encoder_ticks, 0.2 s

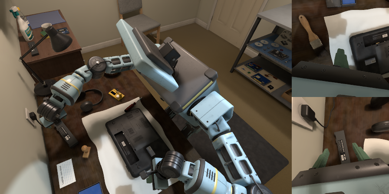R joints 138 8 -118 45 -85 91 110, 701 -220 132, 8 -42 -90, -97 -22 1, 75. L joints 96 77 -52 136 -97 82 29, 432 296 122, 32 -18 -93, -47 -88 1, 0. Torso joints 299. Base. Camera 568 458 923, -36 -55 -75, -85 53 2
3615,2136,700,2556,1082,3086,3297,75,3140,2922,1452,3595,945,2985,2379,0,299,0,0,2048

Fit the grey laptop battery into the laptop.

3595,2136,697,2566,1074,3068,3315,75,3140,2922,1452,3595,945,2985,2379,0,299,0,0,2048
